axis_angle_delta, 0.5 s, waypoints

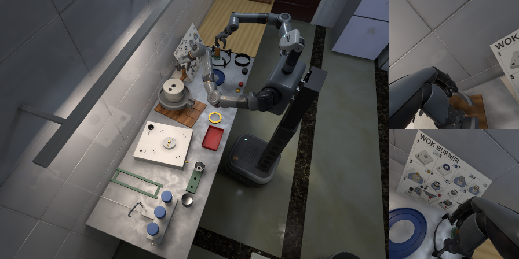R 605 -300 1073, -15 1 -99, 98 -10 -16, 35, tips 17 21 123, 26 73 125, 6 73 125, -13 40 67. L 713 89 1101, 3 1 -100, -90 -43 -3, 39, tips 17 -19 123, 26 -75 124, 6 -75 125, -13 -40 66. Base. Camera 2 1141 2293, 27 -46 -85, -86 -51 0

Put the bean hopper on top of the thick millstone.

right position: 0.0 0.0 0.0; gripper: 3.6; thumb: -0.1 0.0 0.0; index: 0.0 0.0 0.0; ring: 0.0 0.0 -0.1
left position: -2.5 4.1 4.1; rotation: -0.02 -0.05 -1.00 1.6; gripper: 8.0; thumb: 0.0 2.1 0.0; index: 0.2 -2.0 0.0; middle: 0.0 -2.0 0.0; ring: 0.0 0.0 0.1
base: 0.0 0.0 0.0
